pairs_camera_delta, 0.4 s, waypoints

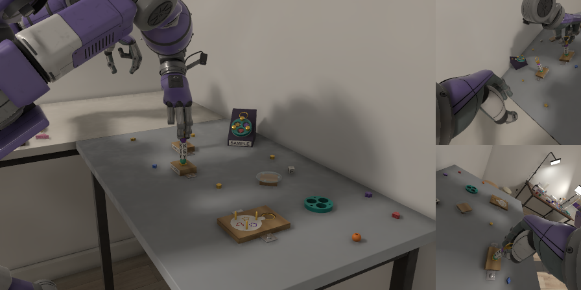R -83 -30 1019, 0 94 33, 17 33 -93, 5, tips 14 37 124, 24 56 125, 6 57 125, -10 43 56. L -280 -225 1258, 0 94 34, -100 3 -9, 36, tips 15 -21 125, 24 -72 125, 6 -72 125, -10 -40 66. Base. Camera 1214, 0 -94 -34

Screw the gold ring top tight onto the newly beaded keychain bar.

R: position x=-1 y=-1 z=-2 rotation rx=+0.1 ry=-29.5 rz=-10.6 grip=+3 thumb thumb_x=+0 thumb_y=-2 thumb_z=+0 index index_x=+0 index_y=+2 index_z=+0 middle middle_x=+0 middle_y=+2 middle_z=+0 ring ring_x=+0 ring_y=+0 ring_z=+0 | L: position x=+0 y=+0 z=+0 grip=+1 thumb thumb_x=+0 thumb_y=-1 thumb_z=+0 index index_x=+0 index_y=+0 index_z=+0 middle middle_x=+0 middle_y=+0 middle_z=+0 ring ring_x=+0 ring_y=+0 ring_z=+0
